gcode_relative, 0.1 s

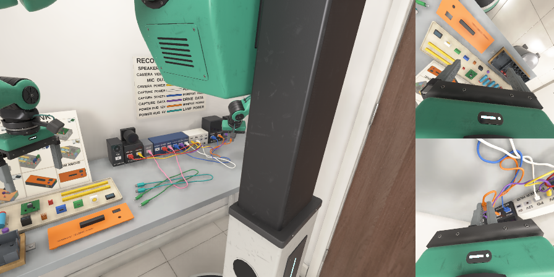R 389 -475 93, 36 -34 -87, 68 74 0, 10. L 368 341 212, 0 0 -100, -41 91 0, 110. Base. Camera -291 397 548, 64 -66 -39, -70 -71 5

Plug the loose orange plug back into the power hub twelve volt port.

T1 G91 G1 X13.0 Y9.2 Z0.2 A0.4 B0.2 C3.9 S0.0
T2 G91 G1 X0.2 Y0.4 Z-0.2
